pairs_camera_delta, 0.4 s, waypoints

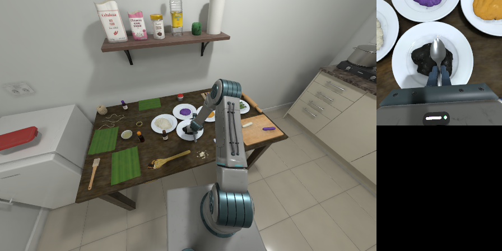R 38 40 1027, -8 23 97, 98 -15 11, 9. Base. Camera 839, 0 -66 -75

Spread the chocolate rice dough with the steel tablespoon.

position x=-20 y=+10 z=+3 rotation rx=+0.3 ry=-0.1 rz=+0.5 grip=-9 | base forward=+0 left=+0 turn_left=+0.0
